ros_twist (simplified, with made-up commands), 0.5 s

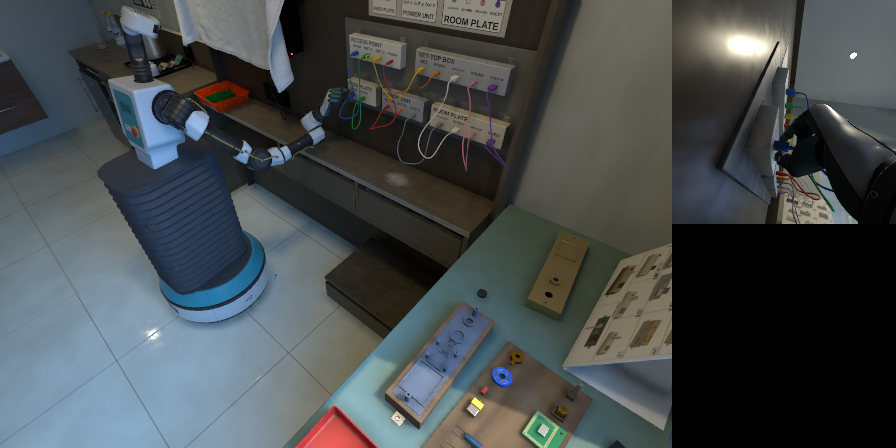R 633 -501 994, 49 -87 7, -16 -1 99, 3, tips 12 37 123, 15 65 126, 7 45 63, -10 43 56, -22 42 51. Base. Camera -490 -1435 1643, 53 51 -68, 64 -76 -7

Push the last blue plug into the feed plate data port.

twist: {linear: {x: -0.037, y: 0.096, z: -0.003}, angular: {x: 0.00, y: 0.00, z: 0.00}}
gripper: {position: 0.029}
thumb: {thumb_x: 0.003, thumb_y: -0.028, thumb_z: 0.001}
index: {index_x: 0.000, index_y: 0.018, index_z: -0.002}
middle: {middle_x: -0.001, middle_y: -0.001, middle_z: 0.019}
ring: {ring_x: 0.001, ring_y: -0.004, ring_z: 0.016}
little: {little_x: 0.000, little_y: -0.003, little_z: 0.010}
cmd_vel: {linear: {x: 0.000, y: 0.000}, angular: {z: 0.000}}
